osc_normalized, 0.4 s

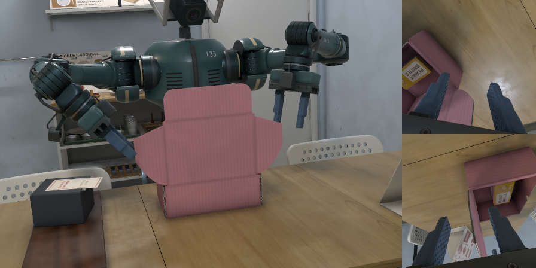R 597 -255 170, 1 66 -75, -100 2 0, 50. L 549 133 182, 8 -22 -97, 79 61 -7, 50. Base. Camera 1559 -310 398, -95 21 -21, 23 97 -6

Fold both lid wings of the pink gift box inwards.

[0.000, 0.000, 0.000, 0.000, 0.000, 0.000, 0.08, 0.139, -0.042, 0.020, 0.042, -0.035, -0.444, 0.09, 0.000, 0.000, 0.000]
